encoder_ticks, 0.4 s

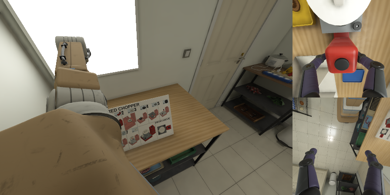R joints 151 -10 -146 64 -66 81 58, 409 -136 559, 0 0 -100, 0 100 0, 126, tips 0 -74 146, 0 74 147. L joints -27 106 -69 87 8 17 -6, 48 675 115, 1 -1 -100, 24 97 -1, 63, tips 0 42 146, 0 -38 146. Torso joints 682. Base. Head 57 40. Camera 60 76 721, 41 64 -65, 84 -54 0
3762,1933,383,2775,1297,2968,2712,126,0,-74,146,0,74,147,1745,3253,1257,3041,2136,2246,1981,63,0,42,146,0,-38,146,682,0,0,2048,2700,2505

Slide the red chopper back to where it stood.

3764,1936,388,2779,1294,2965,2712,126,0,-74,146,0,74,147,1749,3238,1215,2983,2177,2289,1987,49,0,12,139,0,5,131,682,0,0,2048,2700,2505
